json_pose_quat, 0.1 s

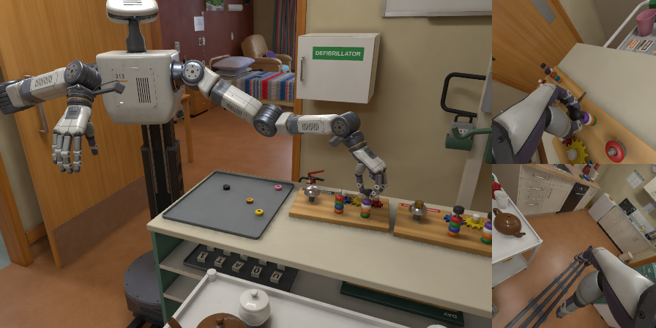R 625 21 298, 0 0 -100, 100 0 0, 96, tips 15 -12 123, 21 106 124, 4 106 125, -13 107 122, -28 104 102. L 451 819 117, -1 -1 -100, -64 -77 1, 20, tips 16 -30 124, 24 -65 125, 6 -66 125, -9 -41 58, -21 -40 53. Base. Camera 1474 485 640, -92 -5 -39, -4 100 -2
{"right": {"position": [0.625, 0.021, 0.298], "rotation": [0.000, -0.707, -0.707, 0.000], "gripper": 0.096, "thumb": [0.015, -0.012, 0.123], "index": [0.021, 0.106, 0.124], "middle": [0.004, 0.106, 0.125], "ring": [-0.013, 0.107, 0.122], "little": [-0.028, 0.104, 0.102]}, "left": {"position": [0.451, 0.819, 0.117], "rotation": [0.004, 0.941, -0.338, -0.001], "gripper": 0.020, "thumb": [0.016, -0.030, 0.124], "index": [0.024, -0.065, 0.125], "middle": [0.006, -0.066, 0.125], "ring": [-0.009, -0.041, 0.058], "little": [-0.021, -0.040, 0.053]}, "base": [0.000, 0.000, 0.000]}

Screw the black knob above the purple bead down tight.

{"left": {"position": [0.450, 0.821, 0.117], "rotation": [0.002, 0.855, -0.519, 0.004], "gripper": 0.005, "thumb": [0.015, -0.041, 0.121], "index": [0.023, -0.059, 0.124], "middle": [0.006, -0.061, 0.124], "ring": [-0.010, -0.042, 0.057], "little": [-0.021, -0.041, 0.052]}}
